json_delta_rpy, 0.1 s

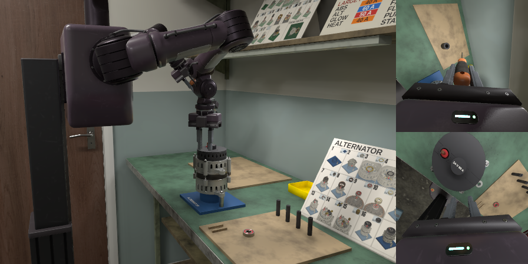R 411 10 237, 1 0 -100, 71 -71 0, 28. L 513 314 436, 64 -1 -77, 72 -34 61, 32. Base. Camera -87 -1055 494, 40 90 -17, 91 -40 0

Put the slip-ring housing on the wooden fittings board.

{"left": {"position": {"x": 0.3, "y": -0.4, "z": -0.7}, "grip": 0.21}}
